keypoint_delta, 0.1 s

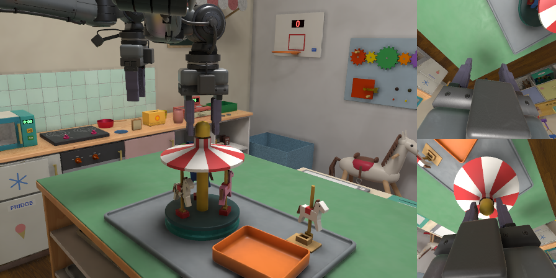R -11 178 725, 0 100 0, -98 0 -20, 43. L -183 135 910, 0 100 0, -4 0 -100, 63. Base. Camera 398, 0 27 96, 100 -1 0

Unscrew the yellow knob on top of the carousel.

R500500500499500471500500529 L500500500 B500500500
